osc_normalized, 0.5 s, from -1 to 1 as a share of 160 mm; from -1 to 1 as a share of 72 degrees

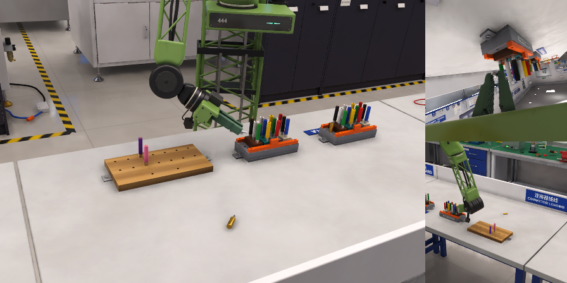R 873 -43 82, 12 85 -51, -99 13 -1, 11. Base. Camera 1901 -195 583, -89 6 -46, 4 100 6

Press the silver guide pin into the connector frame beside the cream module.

[-0.150, 0.295, 0.278, -0.376, -0.137, -0.026, 1.00, 0.000, 0.000, 0.000]
